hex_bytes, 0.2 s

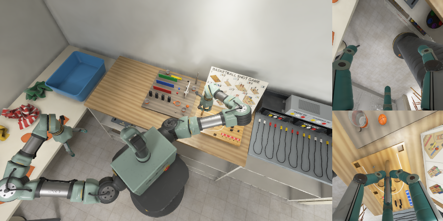R 280 1149 653, 0 100 0, 96 0 29, 9, tips 0 -13 145, 11 7 146, -10 6 146. L -525 948 333, 0 100 0, 71 0 71, 142, tips 0 82 147, 71 -41 147, -71 -41 147. Base. Camera 1277, 0 87 49, 100 0 0

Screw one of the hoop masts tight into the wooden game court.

8008008007F97FED07ECB800800800800800800800800800800800800800800800000800800800800800800800800800800800800
